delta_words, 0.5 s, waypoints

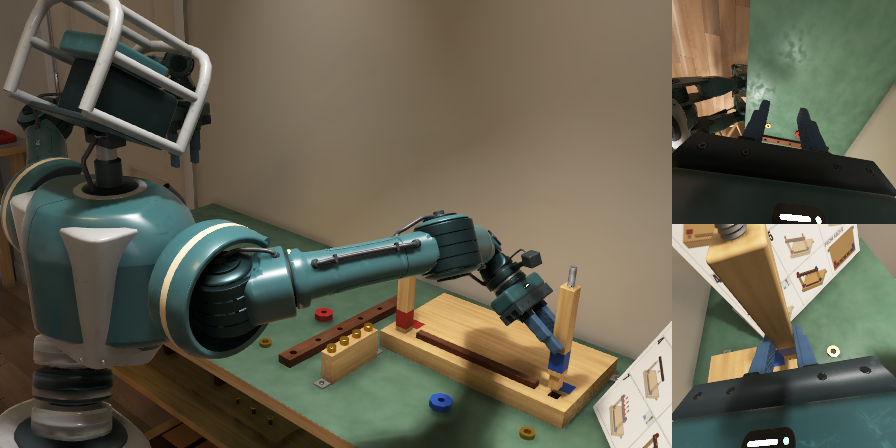R 394 623 1056, 60 58 -55, -67 0 -74, 25. L -316 430 1466, -1 100 0, 69 1 73, 39. Base. Camera 764, 1 36 93, 100 -2 0

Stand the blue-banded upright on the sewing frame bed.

R right 1 down 14 near 1 cw 1 close 25 L right 0 B500500500
